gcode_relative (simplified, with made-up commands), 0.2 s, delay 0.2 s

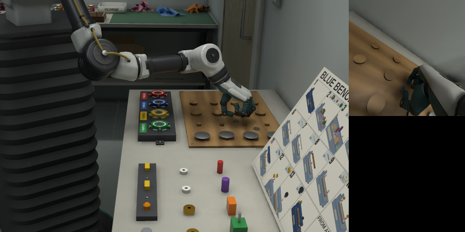R 439 -510 11, 0 0 -100, 79 -61 0, 10, tips 18 29 106, 18 65 108, 7 43 74, -10 40 66, -22 39 59. Base. Camera -411 -1452 551, 50 77 -39, 84 -54 2

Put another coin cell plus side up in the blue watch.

G91 G1 X-0.2 Y0.0 Z-5.0 A0.0 B0.0 C0.0 S9.4
